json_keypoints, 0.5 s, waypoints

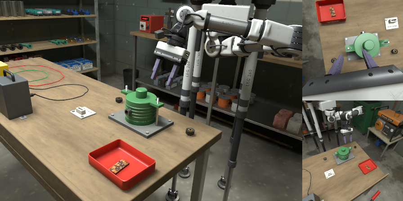R 637 -142 183, 34 -20 -92, -30 -95 10, 57. Base. Camera 1417 101 455, -86 -31 -40, -36 93 5
{"arm": {"points": [595.9, -117.8, 293.1, 648.4, -105.7, 179.2, 625.1, -178.8, 186.7]}, "base": [0.0, 0.0, 0.000]}

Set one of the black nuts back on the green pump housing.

{"arm": {"points": [634.0, -44.6, 246.9, 645.6, -17.2, 125.3, 650.5, -88.2, 130.7]}, "base": [0.0, 0.2, 0.000]}
